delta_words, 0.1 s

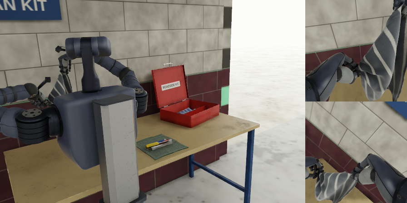R -530 180 1429, -26 95 16, -70 -29 65, 0, tips 16 40 125, 22 49 125, 8 48 126, -13 47 121, -28 49 109. L -624 342 1362, 23 80 56, 66 29 -69, 0, tips 17 -45 122, 21 -59 126, 4 -56 124, -12 -52 122, -28 -54 109. Base. Camera 697, -1 25 97, 100 4 0

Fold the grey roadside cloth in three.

R left 2 up 1 near 1 tipaway 1t503533483i498483491m498491495l500500500 L right 2 down 3 away 2 tipaway 1 tipright 1t502478489i499518493m500507497 B500500500
